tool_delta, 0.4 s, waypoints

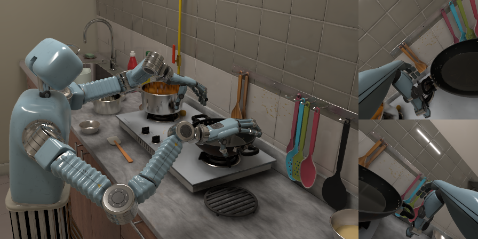R 224 630 1285, 46 87 20, 80 -50 35, 108, tips 16 26 126, 25 151 127, 6 152 127, -11 152 122, -28 153 105. L 60 603 1571, 0 100 0, -87 0 -49, 108, tips 16 -26 126, 25 -151 127, 6 -152 127, -11 -152 122, -28 -153 105. Camera 779, 1 39 92, 100 -3 0

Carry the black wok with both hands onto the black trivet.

R501514550500500500489t500507502i500494500m500494500r500494500l500496501 L502459539500500500488t500493502i500506500m500506500r500506500l500504501
